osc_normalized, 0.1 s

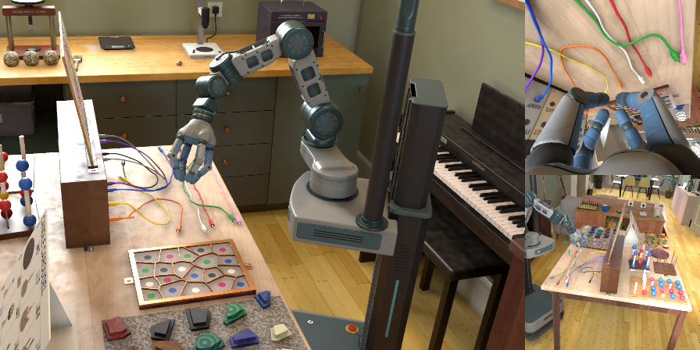R 462 173 117, 10 58 -81, -61 67 41, 22, tips 0 -21 157, 21 0 158, 0 21 158, -21 0 158. Base. Camera 37 1670 925, 12 -88 -45, -98 -17 7

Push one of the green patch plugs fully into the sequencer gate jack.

[-0.068, -0.004, -0.014, -0.019, -0.002, 0.112, 0.72, 0.000, 0.000, 0.000, 0.000, 0.000, 0.000, 0.000, 0.000, 0.000, 0.000, 0.000, 0.000, 0.000, 0.000, 0.000]
